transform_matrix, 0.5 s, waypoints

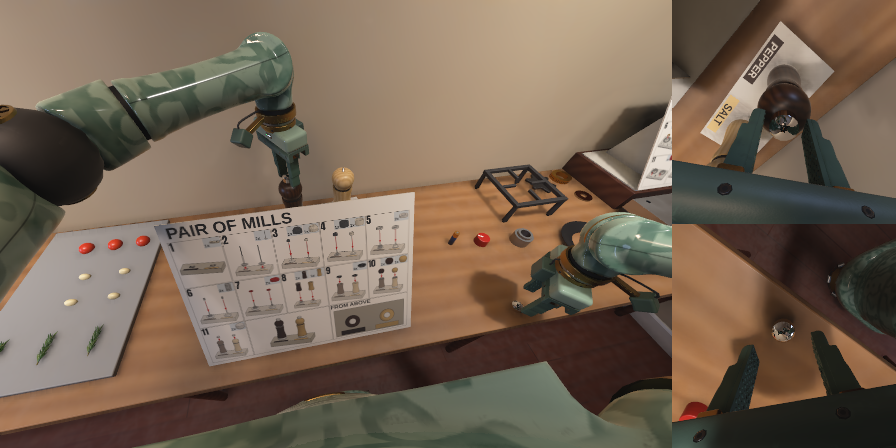R 248 -452 59, 0 0 -100, -76 65 0, 50. L 550 23 207, 0 0 -100, 84 55 0, 36. Base. Head -9 51. Camera 123 -13 546, 62 -10 -77, -16 -99 0
right matrix: -0.647 -0.762 0.005 0.248 -0.762 0.647 0.004 -0.452 -0.006 -0.001 -1.000 0.059; gripper: 0.050
left matrix: -0.548 0.837 0.002 0.550 0.837 0.548 0.003 0.023 0.001 0.003 -1.000 0.207; gripper: 0.036
base: 0.000 0.000 0.000
head: -0.164 0.884

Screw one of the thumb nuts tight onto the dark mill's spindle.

left matrix: -0.998 -0.067 0.000 0.550 -0.067 0.998 0.001 0.023 0.000 0.001 -1.000 0.208
head: -0.163 0.884
